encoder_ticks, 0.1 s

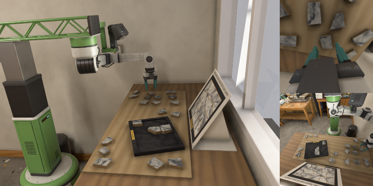R joints -99 82 91 91 -82 -89 76, 638 387 67, 0 0 -100, -92 -38 0, 59. Torso joints 436. Base. Camera 809 -1149 605, -16 92 -35, 99 14 -7
918,2979,3087,3083,1115,1039,2909,59,436,0,0,2048

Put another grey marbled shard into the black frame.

922,2972,3095,3082,1127,1045,2905,59,436,0,0,2048
